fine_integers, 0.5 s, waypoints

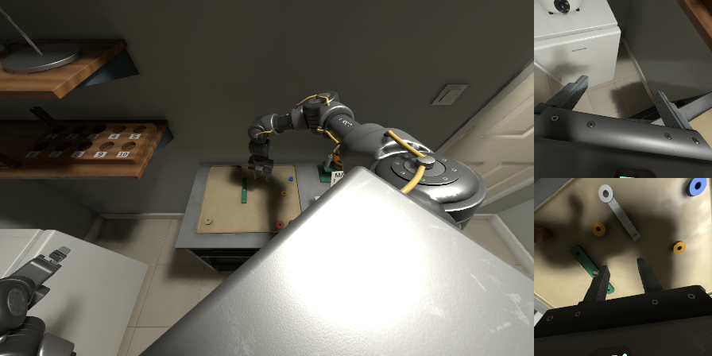R 525 -371 95, 0 0 -100, -81 -58 0, 47. L 512 324 338, 69 21 -69, 29 -96 0, 110. Base. Head -41 54. Camera 106 -48 810, 45 -38 -81, -65 -76 0
52525,-37060,9531,27907,-14391,-43,4659,51197,32384,33757,-27556,-4114,-11685,11000,0,0,0,-7077,9385

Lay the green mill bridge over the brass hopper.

57279,-28884,3924,29636,-10435,-7,4660,51218,32392,33745,-27563,-4114,-11692,11000,1,0,-1,-7073,9384
